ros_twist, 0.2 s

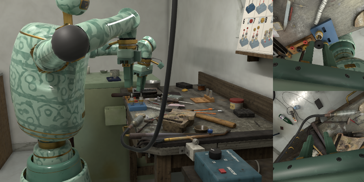R 386 -260 197, 0 0 -100, 19 98 0, 28. L 424 102 101, -16 9 -98, -52 -86 1, 23. Base. Camera 431 -1193 376, -2 98 -22, 100 1 -2

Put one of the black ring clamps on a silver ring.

right_twist: {linear: {x: 0.000, y: 0.000, z: 0.000}, angular: {x: 0.00, y: 0.00, z: 0.00}}
right_gripper: {position: 0.028}
left_twist: {linear: {x: 0.002, y: -0.001, z: -0.023}, angular: {x: -0.04, y: 0.01, z: 0.00}}
left_gripper: {position: 0.014}
cmd_vel: {linear: {x: 0.000, y: 0.000}, angular: {z: 0.00}}
